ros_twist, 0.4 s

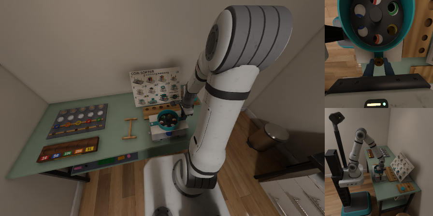R 398 -62 146, 0 0 -100, 99 11 0, 27. Base. Camera 0 139 748, 63 -9 -77, -14 -99 0

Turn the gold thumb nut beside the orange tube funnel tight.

twist: {linear: {x: 0.002, y: -0.001, z: 0.000}, angular: {x: 0.00, y: 0.02, z: -2.08}}
gripper: {position: 0.018}
cmd_vel: {linear: {x: 0.000, y: 0.000}, angular: {z: 0.000}}
